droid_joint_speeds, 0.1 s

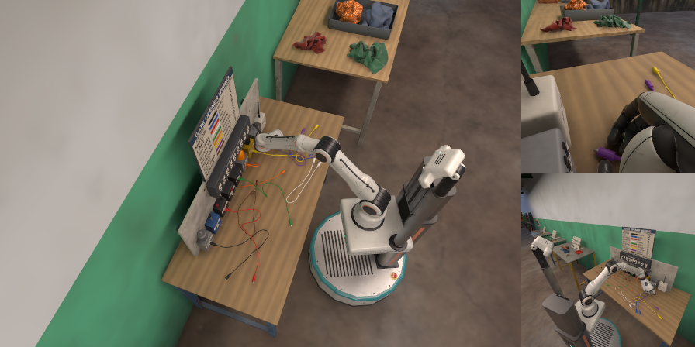R joints 37 47 79 -67 65 140, 550 -564 3, 34 -39 -86, -88 -46 -14, 14, tips 24 41 155, 25 93 157, 8 62 106, -14 57 94, -30 55 84. Torso joints 466. Base. Camera 560 721 1819, 2 -50 -87, -100 5 -5

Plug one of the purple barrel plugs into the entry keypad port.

[-0.01, 0.00, 0.01, 0.00, 0.00, 0.02, 0.89, 0.000, 0.000, 0.000, -0.009, 0.001, -0.009, 0.000, 0.000, 0.000, 0.000, 0.000, 0.000, 0.000, 0.000, 0.000, -0.001, 0.000, 0.000, 0.00]
